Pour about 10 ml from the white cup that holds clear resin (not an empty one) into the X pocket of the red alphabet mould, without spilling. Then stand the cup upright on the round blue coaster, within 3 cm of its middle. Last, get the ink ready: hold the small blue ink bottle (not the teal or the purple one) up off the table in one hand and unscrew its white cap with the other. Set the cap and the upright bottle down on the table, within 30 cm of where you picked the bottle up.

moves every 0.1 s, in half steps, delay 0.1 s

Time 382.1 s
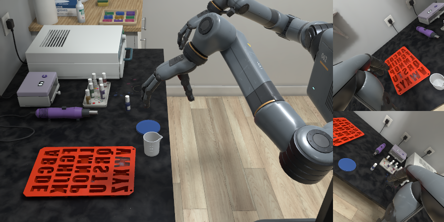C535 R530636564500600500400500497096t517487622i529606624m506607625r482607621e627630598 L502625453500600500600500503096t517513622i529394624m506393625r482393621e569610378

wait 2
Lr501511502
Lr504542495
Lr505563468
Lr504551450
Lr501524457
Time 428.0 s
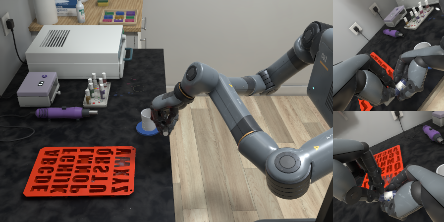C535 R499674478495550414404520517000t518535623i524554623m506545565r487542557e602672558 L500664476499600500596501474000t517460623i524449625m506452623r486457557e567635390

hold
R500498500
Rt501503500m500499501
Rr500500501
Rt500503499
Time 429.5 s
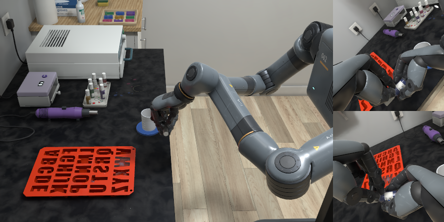C535 R499674478495550414404520517000t516536623i524554625m506545566r487542559e602672558 L500664476499600500596501474000t517460623i524449625m506452623r486457556e567635390

L502500501
R500498500t501504499i500497499 L502498501
Rt501505499i500496499
Rt501506498i499495498m500501499r500500499 L500496500
Rm500501498r500501498 L500494500
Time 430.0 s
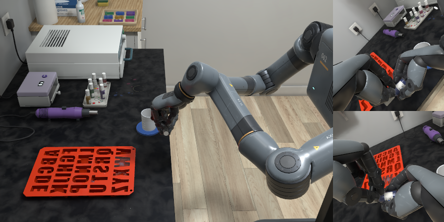C535 R499673478495550414404520517000t516536623i524554625m506544567r487542560e602672558 L500664476499600500596501473000t517460623i524449625m506452623r486457556e567635390

Rt501507498
Rt501504499i500497499
R500500500t501503500i500498500
Rm500499501r500499501 Lt500495498i500504498m500501500
Ri500497499m500499502r500499502 Lt500499500i500502499m500498501r500500501
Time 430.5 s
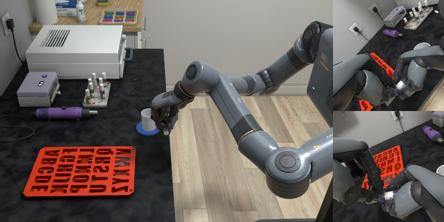C535 R499673478495550414404520517000t516537623i524554624m506545565r486543558e602672558 L500663476499600500596501473000t517460623i524449625m506452623r486457556e567635390

Rt501504499i500496498 L501496498r500501503
L501492496
Rt501505499i500496499 L500486492506498500500t500501500i500498500m500496501r500501503
Rt501506499i500495499 L500484485513498498500t500508500i501490501m500488501r500501505
Rt501506498i499494498m500501499r500500499 L500490479523496494500t500514500i501484500m500482501r500502507
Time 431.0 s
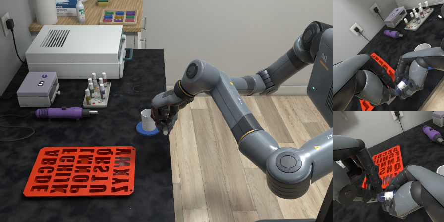C535 R499673478495550414404520517000t516537623i524553624m506544567r487542560e602672558 L500661475500600503597501474000t517462623i524448624m506448624r487458560e568635388

L501496477531494493500t500513500i501485500m500484500r500501506
Rm500501498r500501498 L499502477533494493500i501490500
Rt501503499i500498499m500500499 L499504477533494493500
Rm500499501r500500501 L501504477535494494500
L501504477536494492500
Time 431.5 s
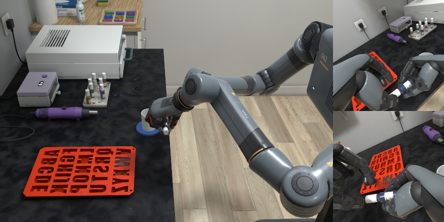C535 R499673478495550414404520517000t516538623i524552624m506545565r486543558e602672558 L500661470504596529598502479028t517475623i526431625m506431624r487460566e575641380

L501504477536494492500
Rt501504499i500496499m500500501 L501504477533494493500
Rt501505499i499495499 L500506479533494493500
Rt501506498i499494498m500501499r500500499 L500506479535494494500
Rr500500498 L499508481535494494500
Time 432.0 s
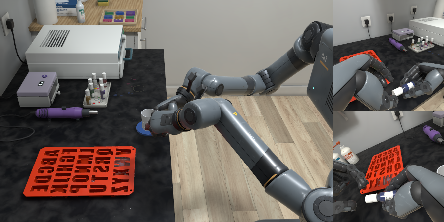C535 R499673478495550414404520517000t516538623i524553625m506544567r487542559e602672558 L500661465508579561599501485029t517476623i526431625m506430624r487460566e588650373

Rt501505499i500496499 L500510485535494494500e537526488
Rt501503499i500498499r500501500 L500514492537494496500e538528493
Rm500499501r500500501 L500518494536492498500
Rr500499502 L501518496536492498500
Rm500499502 L501516496534494498500
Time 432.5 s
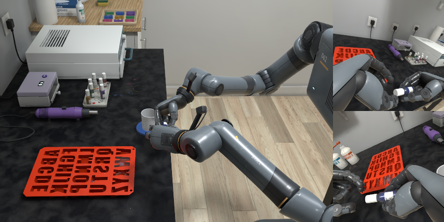C535 R499673478495550414404520517000t516538623i524553624m506545566r487542558e602672558 L500663463507556582600501491029t517476623i526431625m506430624r487460566e596657372

Rt502504499i500496499m500500501 L501516496534494498500
Rt501505499i499495499 L501518498536492498500
Rt501506499i500494498m500501499r500501499 L499518496536492498500
Rm500501498r500501498 L501518496536492498500
Rt501505499i500496499 L501518498534492500500
